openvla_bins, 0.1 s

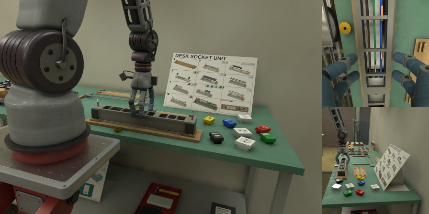R -70 15 782, -5 95 30, 29 -28 92, 62, tips 18 -39 146, 18 39 147, -18 39 146, -18 -39 147. Base. Camera 322, 4 -95 -30

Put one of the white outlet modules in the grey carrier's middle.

132 118 125 128 126 128 126 128 128 128 128 128 128 128 128 128 128 128 128 128 128 128
